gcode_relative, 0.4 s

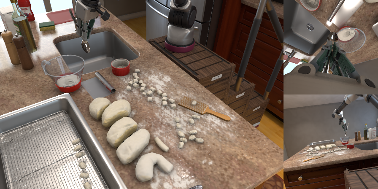R 871 56 1142, 18 -35 -92, 90 43 2, 6. Camera 1112 967 1570, -38 -67 -64, -87 49 -1

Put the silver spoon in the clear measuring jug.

G91 G1 X83.8 Y-4.7 Z-13.5 A9.0 B2.2 C0.0 S0.0
